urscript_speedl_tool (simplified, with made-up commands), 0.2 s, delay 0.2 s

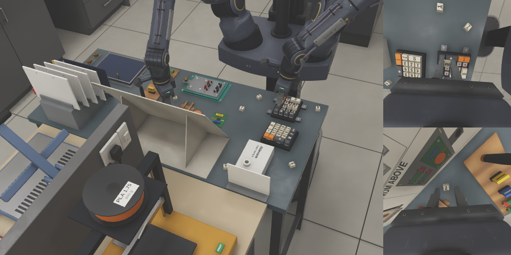R -211 1070 1132, 0 100 0, -40 0 92, 36. L 212 1033 1074, -15 99 7, 45 0 89, 17. Camera 1106, -8 73 68, 99 11 0

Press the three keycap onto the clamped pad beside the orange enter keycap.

right: speedl(in_tool([0.001, -0.001, 0.001, 0.00, 0.00, 0.00]), a=5)
right: rq_move(172)
left: speedl(in_tool([-0.017, 0.032, 0.048, 0.01, 0.00, 0.02]), a=5)
left: rq_move(230)
